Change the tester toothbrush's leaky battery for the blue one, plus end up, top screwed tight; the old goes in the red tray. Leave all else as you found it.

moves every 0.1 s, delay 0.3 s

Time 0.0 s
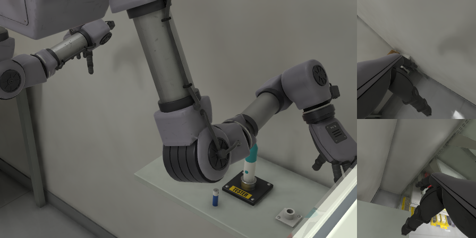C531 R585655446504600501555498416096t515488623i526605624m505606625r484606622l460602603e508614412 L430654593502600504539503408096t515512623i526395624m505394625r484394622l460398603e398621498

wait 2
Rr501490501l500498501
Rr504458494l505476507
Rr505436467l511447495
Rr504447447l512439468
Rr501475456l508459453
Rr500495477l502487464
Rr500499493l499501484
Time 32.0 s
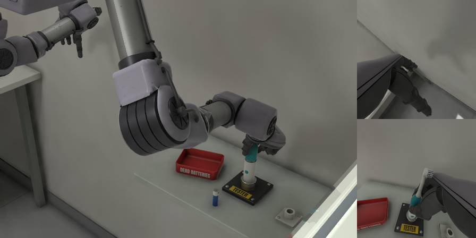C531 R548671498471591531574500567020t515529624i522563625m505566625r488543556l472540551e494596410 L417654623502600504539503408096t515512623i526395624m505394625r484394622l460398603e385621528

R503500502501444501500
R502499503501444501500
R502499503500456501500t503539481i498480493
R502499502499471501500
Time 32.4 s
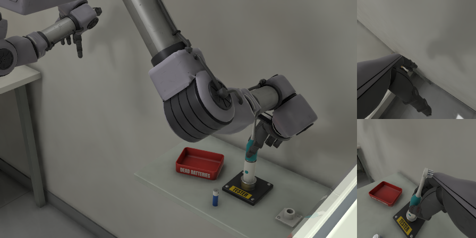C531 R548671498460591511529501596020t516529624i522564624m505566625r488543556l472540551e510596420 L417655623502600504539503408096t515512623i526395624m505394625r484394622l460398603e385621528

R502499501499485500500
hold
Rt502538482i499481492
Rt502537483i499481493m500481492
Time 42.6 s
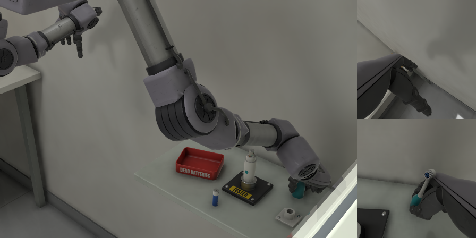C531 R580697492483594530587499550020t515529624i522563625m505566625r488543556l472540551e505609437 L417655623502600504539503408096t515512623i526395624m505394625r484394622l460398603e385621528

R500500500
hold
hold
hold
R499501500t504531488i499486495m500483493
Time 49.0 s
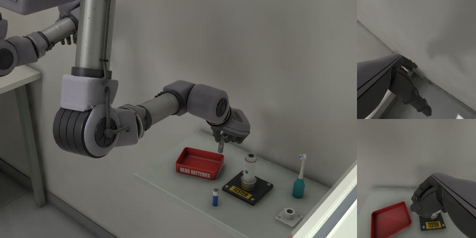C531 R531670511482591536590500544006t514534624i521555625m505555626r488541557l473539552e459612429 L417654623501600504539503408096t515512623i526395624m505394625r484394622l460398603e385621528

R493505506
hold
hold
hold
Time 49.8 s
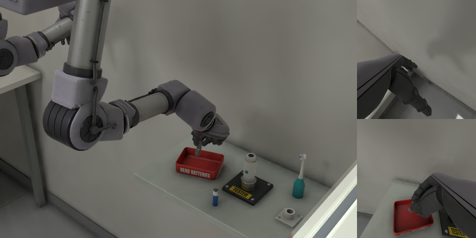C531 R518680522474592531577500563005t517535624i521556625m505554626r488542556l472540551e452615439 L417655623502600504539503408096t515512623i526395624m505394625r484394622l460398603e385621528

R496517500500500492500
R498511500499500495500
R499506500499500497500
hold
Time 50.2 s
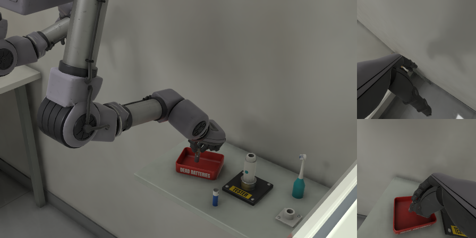C531 R516687522482593531577493563005t516535624i521556625m505555626r488543555l472540551e449615442 L417654623502600504539503408096t515512623i526395624m505394625r484394622l460398603e385621528

R499501500
hold
hold
Rt500518494i499490496m500490495
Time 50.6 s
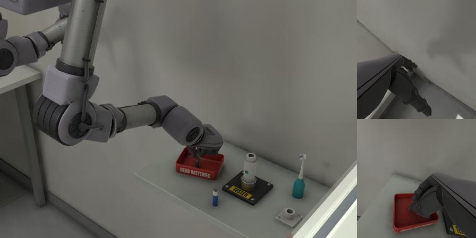C531 R516690522488594530577490563005t516535624i521556625m505555626r488543555l472540551e447615444 L417654623502600504539503408096t515512623i526395624m505394625r484394622l460398603e385621528

Rt500506498i500496499m500496498
Rt500499500i500501500m500501500
hold
Ri500501500m500501500
Rt500500499i500501500m500501500
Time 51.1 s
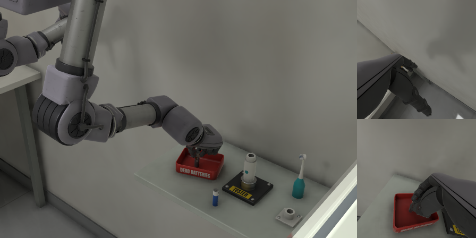C531 R516690522488594530577490563006t516535624i521556625m505555626r488543555l472540551e447615444 L417655623502600504539503408096t515512623i526395624m505394625r484394622l460398603e385621528

Rt500498500i500503500m500503500
R501499499t499493500i501507499m500509499r500499503l500499502
R502491496t499490500i501510499m500514498r500497506l501498505
R503481490501502500500t499493500i501507500m500510499r500498507l501497506
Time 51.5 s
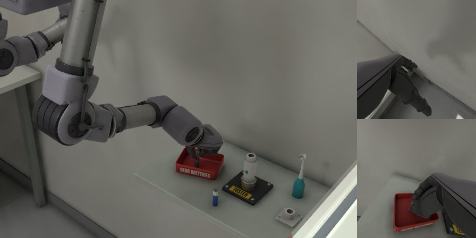C531 R516690522487594530577490563009t516533624i521559626m505556626r488543555l472540551e447615444 L417655623502600504539503408096t515512623i526395624m505394625r484394622l460398603e385621528

R505477476501511501500t500498500m500504500r500498506l500498505
R507479463501521503500r500500505l500500504
R507487457502527504500
R506494457503529503500t500501500r500500502
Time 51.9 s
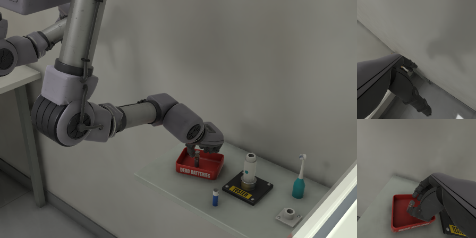C531 R517686520488594531577489563028t515525624i522567625m505568625r489541560l473538555e446614441 L417654623502600504539503408096t515512623i526395624m505394625r484394622l460398603e385621528

R505498457502530503500
R505498458502530503500
R506498460503529503500
R505499461503528503500
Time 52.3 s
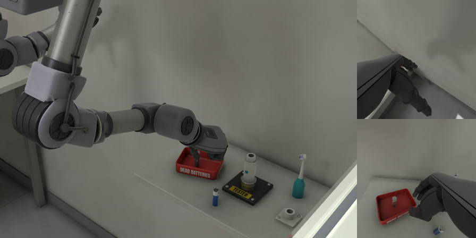C531 R520680504495593536594492532027t515525624i522568625m505568625r489540565l473538559e441608430 L417655623502600504539503408096t515512623i526395624m505394625r484394622l460398603e385621528

R505499464502526503500
R504498471501521502500
R503499480501515502500
R502500488501510501500
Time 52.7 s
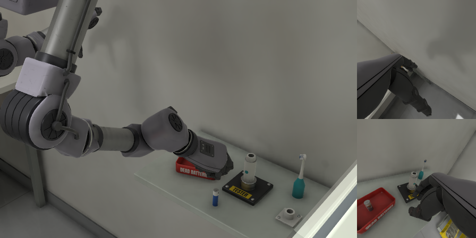C531 R522679486506592539600497491027t515526624i522568625m505568625r489540566l473538559e441602420 L417655623502600504539503408096t515512623i526395624m505394625r484394622l460398603e385621528

R501500492501506501500
R500500496500503500500
hold
hold
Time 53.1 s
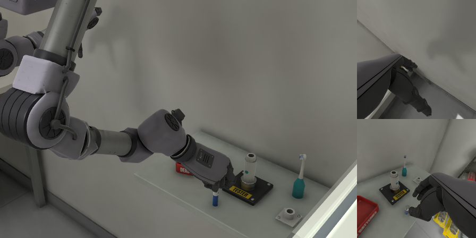C531 R524678477513591539595500468027t515526624i522568625m505568625r489540566l473538559e441599416 L417654623502600504539503408096t515512623i526395624m505394625r484394622l460398603e385621528

hold
R502510504
R503520508
R504524511
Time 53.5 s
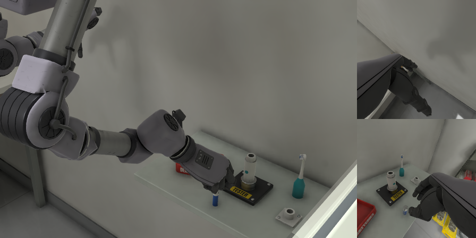C531 R524678476514591538594500465027t515526624i522568625m505568625r489540566l473538559e441599416 L417654623502600504539503408096t515512623i526395624m505394625r484394622l460398603e385621528

R503522509
R502517506
R501511504
R501507503
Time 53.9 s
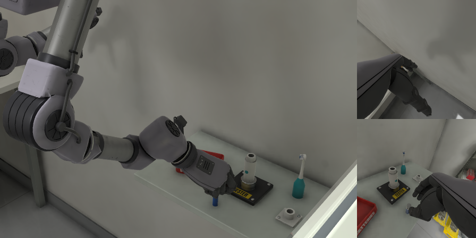C531 R525684478514591538594500465027t515526624i522568625m505568625r489540566l473538559e443603420 L417654623502600504539503408096t515512623i526395624m505394625r484394622l460398603e385621528

R501504501
hold
R500500500
hold
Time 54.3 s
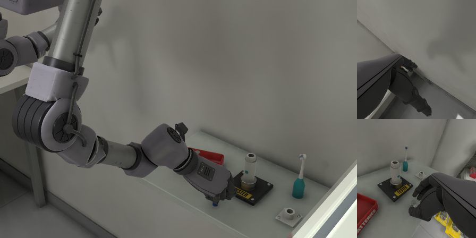C531 R526690481514591538594500465027t515526624i522568625m505568625r489540566l473538559e445606424 L417654623502600504539503408096t515512623i526395624m505394625r484394622l460398603e385621528

hold
Ri500498500m500498500
Rt500504500i500495500m500495500
hold
Ri500495500m500495500
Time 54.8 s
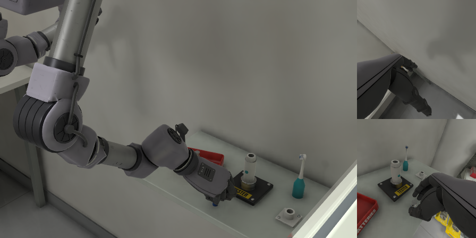C531 R526691481514591538594500465027t515526624i522568625m505568625r489540566l473538559e445606424 L417655623502600504539503408096t515512623i526395624m505394625r484394622l460398603e385621528

Rt500503500i500495500m500495500
Rt499503500i500495500m500495500
Rt499503500i500495500m500495500
Rt500504500i500495500m500495500
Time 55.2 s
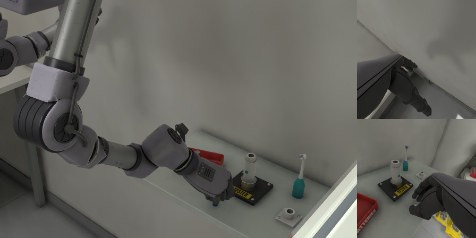C531 R526691481514591538594500465019t516529624i522563625m505563625r489540566l473538559e445606424 L417654623502600504539503408096t515512623i526395624m505394625r484394622l460398603e385621528

Rt500504500i499495500m500495500
Rt500499500i500499500m500495500
Rt500501499i500497499m500499499
Rt501511497i499493498m500496498r500500499l500500499
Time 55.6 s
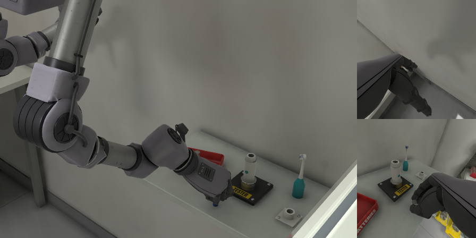C531 R526691481514591538594500465010t515532624i521558626m505556625r489540566l473538559e445606424 L417654623502600504539503408096t515512623i526395624m505394625r484394622l460398603e385621528

Rt502521493i499490496m500493496r500500497l500500497
hold
R500498500t503519494i499489496m500491496r500500497
R500488500t503519494m500491495r500500497l500500498
